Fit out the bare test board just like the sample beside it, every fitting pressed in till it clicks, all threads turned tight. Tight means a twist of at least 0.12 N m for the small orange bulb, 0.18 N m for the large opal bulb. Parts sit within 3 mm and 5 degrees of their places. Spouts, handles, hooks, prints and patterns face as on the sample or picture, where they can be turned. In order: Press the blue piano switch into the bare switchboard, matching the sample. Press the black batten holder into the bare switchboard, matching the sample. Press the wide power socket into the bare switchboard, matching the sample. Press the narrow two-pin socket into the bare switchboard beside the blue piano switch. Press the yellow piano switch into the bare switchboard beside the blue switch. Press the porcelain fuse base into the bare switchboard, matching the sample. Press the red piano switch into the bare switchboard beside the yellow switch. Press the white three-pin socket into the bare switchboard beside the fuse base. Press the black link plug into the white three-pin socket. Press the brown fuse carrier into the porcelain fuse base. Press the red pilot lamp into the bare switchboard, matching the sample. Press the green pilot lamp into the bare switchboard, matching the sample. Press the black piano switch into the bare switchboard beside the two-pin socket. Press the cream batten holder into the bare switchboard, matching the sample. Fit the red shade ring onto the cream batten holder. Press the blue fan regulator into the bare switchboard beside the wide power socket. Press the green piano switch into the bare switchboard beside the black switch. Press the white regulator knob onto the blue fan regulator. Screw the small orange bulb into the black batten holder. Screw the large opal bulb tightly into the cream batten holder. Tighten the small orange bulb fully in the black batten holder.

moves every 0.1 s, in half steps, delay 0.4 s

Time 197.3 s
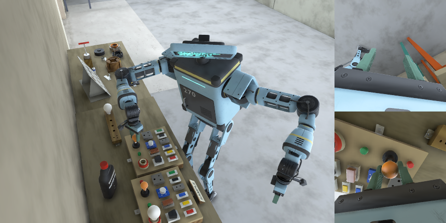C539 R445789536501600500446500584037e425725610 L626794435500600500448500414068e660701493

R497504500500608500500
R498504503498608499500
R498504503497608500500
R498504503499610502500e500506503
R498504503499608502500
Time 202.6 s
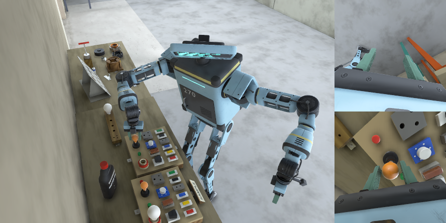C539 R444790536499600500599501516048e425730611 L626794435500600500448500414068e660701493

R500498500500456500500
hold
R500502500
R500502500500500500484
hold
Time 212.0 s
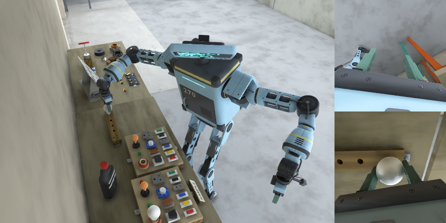C539 R386802626500600499449501586058e436719678 L626794435500600500448500414068e660701493

R500482500
R501462498
R508438486500496500500
R518420468500492500500
R529418449500490500500
R537426433500488500500
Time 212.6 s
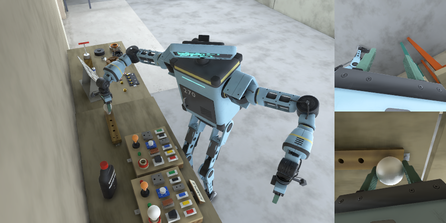C539 R386798625500600499449501586058e436718679 L626794435500600500448500414068e660701493

R543438422500484500500
R545446419500482500500
R547454416501482498500
R548458412500482500500
R549462410500482500500e470504439
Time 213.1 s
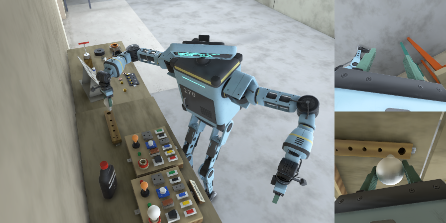C539 R395777609499600499439500579058e435717677 L626794435500600500448500414068e660701493

R551464411498482499500e472500436
R551468411500482497500
R552472409500480500500
R552478407500480500500
R552480407500480500500
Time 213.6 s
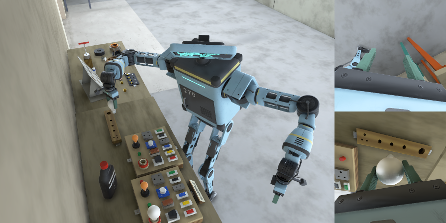C539 R407767588499600500427500569058e427718663 L626794435500600500448500414068e660701493

R553486408500480500500 L500500500
R554490406498480499500
R554494406498480499500e496498406
R553500405500480500500e502496404
R552504407500480500500
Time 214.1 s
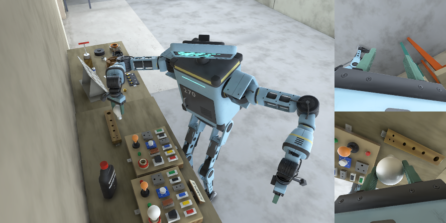C539 R421761564500600500416500554058e422720639 L626794435500600500448500414068e660701493

R553508405500480500500
R553516408500480500500
R553518408497482500500
R552522409497482500500
R551528411499480502500
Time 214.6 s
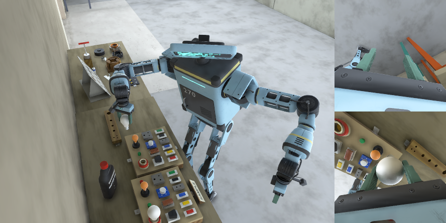C539 R435761538500600500407500537058e423720613 L626794435500600500448500414068e660701493

R550532413500480500500
R549534414500482500500
R545538419497484500500
R539542427497484500500
R529542449500488500500
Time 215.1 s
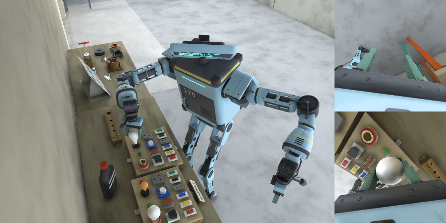C539 R450769511501600500402500519058e433722589 L626794435500600500448500414068e660701493

R518536471500494500500
R505522489
R500508497
hold
R500500500
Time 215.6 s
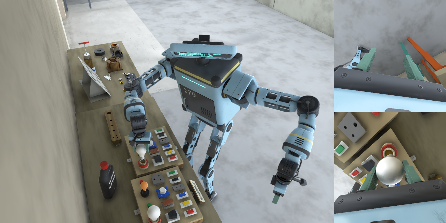C539 R458778497501600500400501508058e445726574 L626794435500600500448500414068e660701493

hold
R500506500
R501514498
R501520498
R500522500
R500522500
R500520500
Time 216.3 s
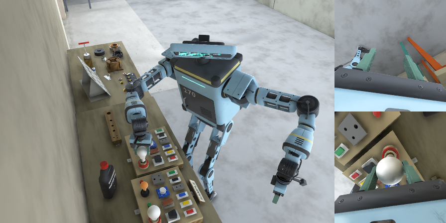C539 R458780497501600500400501508058e446727573 L626794435500600500448500414068e660701493

R500512500
hold
hold
R502506501500534500500
R502506501500570500500
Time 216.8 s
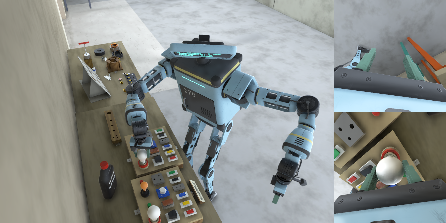C539 R458785497501600499400501509058e446729573 L626794435500600500448500414068e660701493

R502506501500592500500
R502506501500602500500
R502506501500604500500
R502506501500606500500
R500506503500606500500
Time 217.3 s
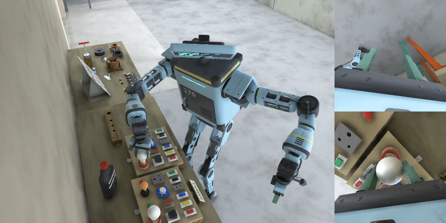C539 R458785497500600499413501549058e446730573 L626794435500600500448500414068e660701493

R500506503500608500500
R500506503500608500500e504520501
R500506503500608500500
R500506503500606500500
R500506503498606499500
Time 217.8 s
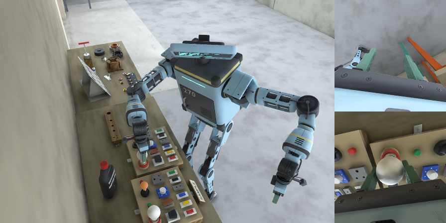C539 R458785496500600499482501598058e447732573 L626794435500600500448500414068e660701493

R500506503498608499500
R502506504500608500500
R502506504500608500500
R502506504500608500500e509522501
R502506504502606501500
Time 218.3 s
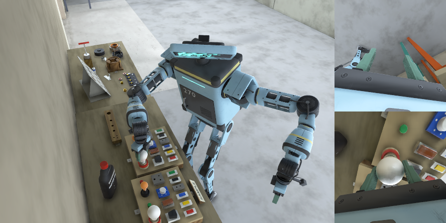C539 R458786496500600500578500562058e448735573 L626794435500600500448500414068e660701493

R502506504502608501500
R502506504502608501500
R504506505502606501500
R504506505500606500500
R504506505500608500500e514524500
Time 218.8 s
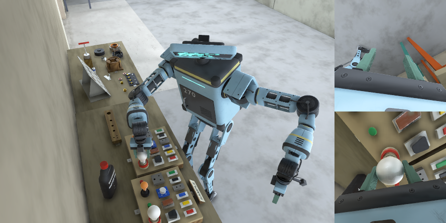C539 R458786496500600500598500479058e451739573 L626794435500600500448500414068e660701493

R504506505502608501500
R505506503501606498500
R505506503501608498500
R505506503501608498500
R505506503500606500500
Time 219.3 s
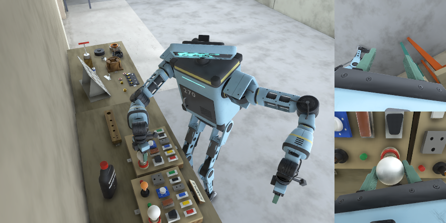C539 R458786496500600500536500407058e453743573 L626794435500600500448500414068e660701493

R505506503500606500500
R505506503500600500500e507514500
R505506503500584500500
R505506503500552500500
hold
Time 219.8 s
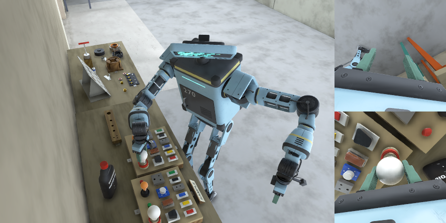C539 R458786496500600500443500418058e457747572 L626794435500600500448500414068e660701493

hold
hold
R500500500
hold
hold
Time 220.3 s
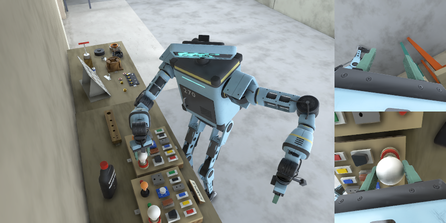C539 R458786496500600500411500455058e457748572 L626794435500600500448500414068e660701493

hold
R502500501500500500511
R503504502
R503506502
R502504501
R500500500500488500500
R500500500500456500500
R500500500500424500500
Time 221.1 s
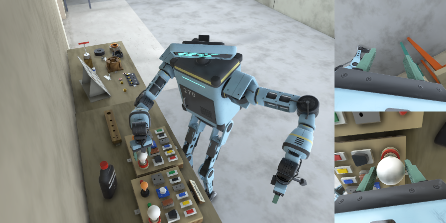C539 R458786497500600500411500455069e458749572 L626794435500600500448500414068e660701493

R500500500501406498500e475472504
R498498499501400498500
R497500500500398500500
R500500500500396500500
R500500500501396498500
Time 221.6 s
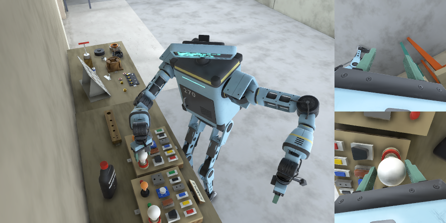C539 R458787497500600500435500424069e454745572 L626794435500600500448500414068e660701493

R500500500501396498500
R500500500500396500500
R500500500500394500500
R500498500500396500500
R500500500500394500500
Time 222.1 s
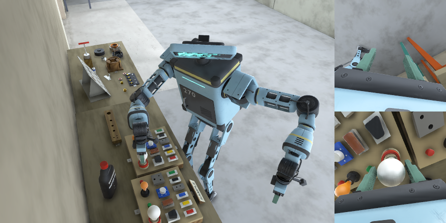C539 R458786497500600501524501403069e451740573 L626794435500600500448500414068e660701493

R500500500500394500500
R500500500500396500500
R500500500501396498500
R498498499502396501500
R498500499500396500500e500494500
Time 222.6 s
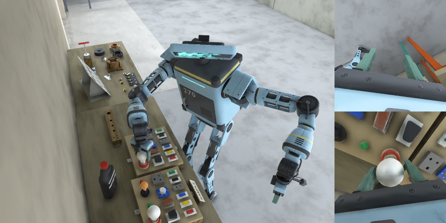C539 R458786497500600500594501466069e449736573 L626794435500600500448500414068e660701493

R500500500501396498500
R500500500500396500500
R500500500500396500500
R500500500502394501500
R500500500502394501500
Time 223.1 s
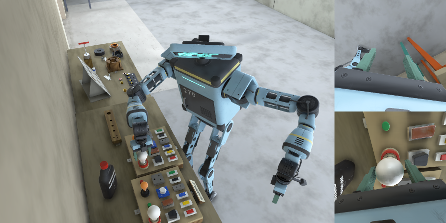C539 R458786497500600500581500559069e448733573 L626794435500600500448500414068e661701493

R500500500500394500500
R500498500501396498500
R500500500501396498500
R500500500500396500500
R500500500502394501500
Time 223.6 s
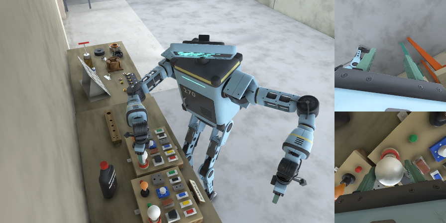C539 R458786497499600500497500600069e447730573 L626794435500600500448500414068e660701493

R500498500502398501500
R500500500500406500500
R500500500500426500500
R500500500500460500500
hold
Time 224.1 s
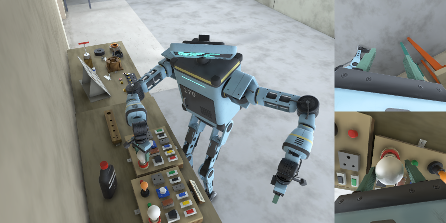C539 R458786497500600500416500554069e446727573 L626794435500600500448500414068e660701493

hold
R500500500500502500484
hold
hold
hold
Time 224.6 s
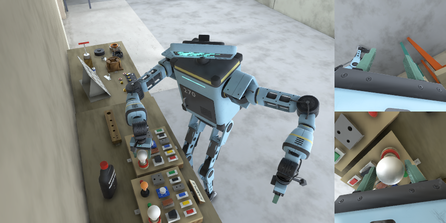C539 R458786497500600499401500513069e446727573 L626794435500600500448500414068e660701493

R502502501500512500500
R502502501500546500500e503512500
R500502500500578500500
R500502500500596500500
R500502500500606500500
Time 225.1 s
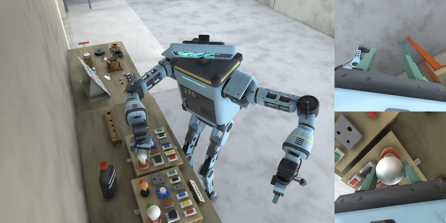C539 R458786497500600499401500515058e446727573 L626794435500600500448500414068e660701493

R500502500500608500500
R500502500500608500500
R499502502498608499500
R499502502498608499500
R499502502500610500500
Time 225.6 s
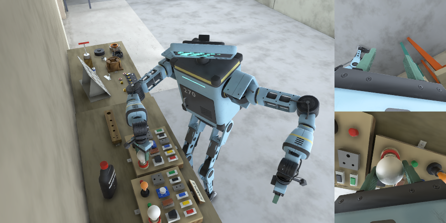C539 R458786497500600500449500586058e447729573 L626794435500600500448500414068e660701493

R499502502499610502500
R500504503499608502500
R500504503499608502500
R499504504497608500500e502520504
R499504504497608500500
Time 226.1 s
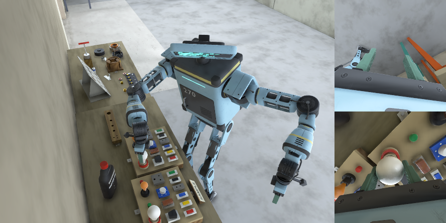C539 R458786496500600500545500589058e448731573 L626794435500600500448500414068e660701493

R501504506499608502500
R501504506502608501500
R501504506502608501500
R503504507502608501500
R504504505502608501500
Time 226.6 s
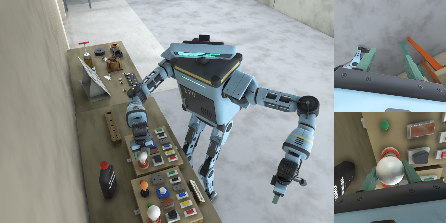C539 R458786496500600500600500510058e449735573 L626794435500600500448500414068e660701493

R504504505500608500500
R504504505500608500500e507524500
R504504505500608500500
R505504503501608498500
R505504503501606498500
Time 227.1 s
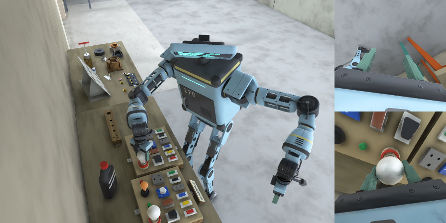C539 R458787496500600500569500428058e450738573 L626794435500600500448500414068e660701493

R505504503500608500500
R505506503500608500500
R506506502500606500500
R506506502498604499500
R506506502498598499500
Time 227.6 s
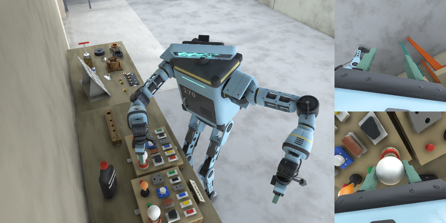C539 R458787496500600500476500403058e452743573 L626794435500600500448500414068e660701493

R506506502500576500500e516522499
R504506501500540500500
hold
hold
hold
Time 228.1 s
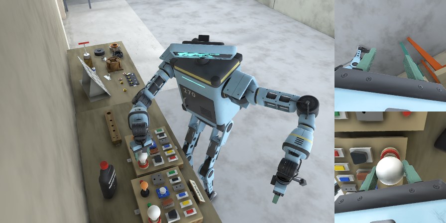C539 R458787497500600500406500467058e456747572 L626794435500600500448500414068e660701493

R500500500500500500500
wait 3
R500500500500498500511
R503502500
R504504501
hold
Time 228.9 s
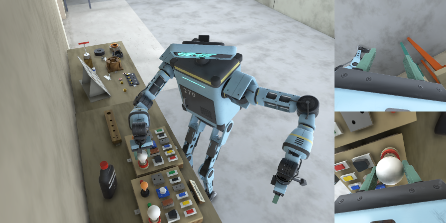C539 R458787497500600500404500473058e456748572 L626794435500600500448500414068e660701493

R500500500500492500500
R500500500500462500500
R500500500500428500500
R500498500500408500500
R500498500501398498500
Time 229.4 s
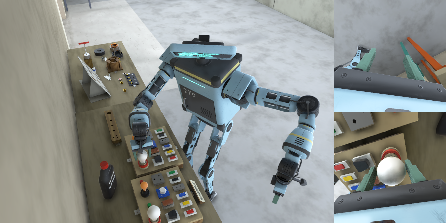C539 R458787497500600500404500472069e456748572 L626794435500600500448500414068e660701493

R499498502501394498500
R499500502500394500500
R500500500500394500500
R500500500500394500500
R498498499500402500500
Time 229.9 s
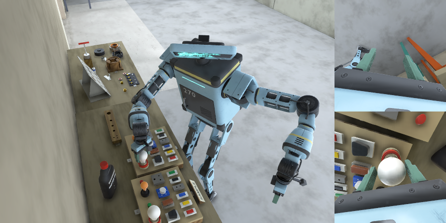C539 R458787497501600500449500414069e453744573 L626794435500600500448500414068e660701493

R498498499500418500500
R500498500500452500500
hold
hold
R500502500500502500484
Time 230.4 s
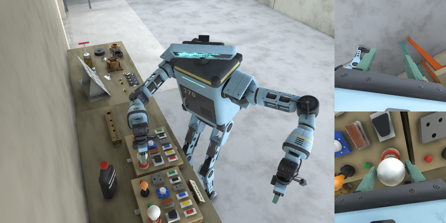C539 R458787497500600500545500411069e450739573 L626794435500600500448500414068e660701493

hold
hold
hold
R499502502500504500500
R499504502502516501500
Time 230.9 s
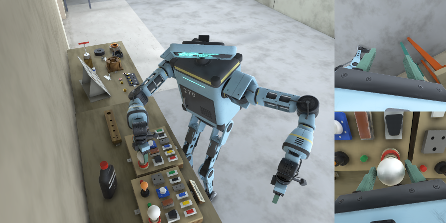C539 R458787497500600500551500414058e450739573 L626794435500600500448500414068e660701493

R500508500502530501500
R499512502500536500500
R499514502500538500500
R499514502500538500500e509518501
R500514503501538498500e509518501
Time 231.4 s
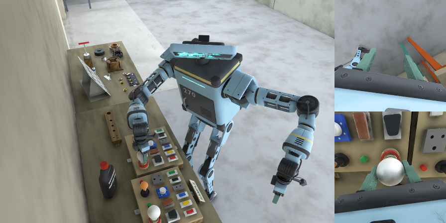C539 R458787497500600500541500409058e450739573 L626794435500600500448500414068e660701493

R500514503501538498500e504514501
R500514503501540498500
R500514503502540501500
R499514504502536501500
R499514504501526498500
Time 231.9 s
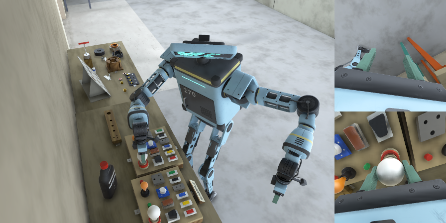C539 R458787496500600500508500400058e452741573 L626794435500600500448500414068e660701493

R499514504501518498500
R499514504503516500500
R499514504503516500500
R499514504503514500500
R500500500500498500500
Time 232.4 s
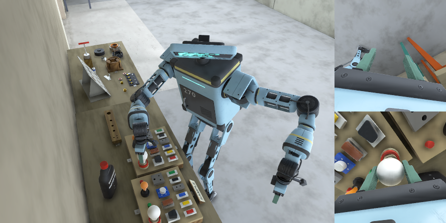C539 R458787496500600499483499401058e452743573 L626794435500600500448500414068e660701493

hold
hold
hold
hold
R500506500500506500500
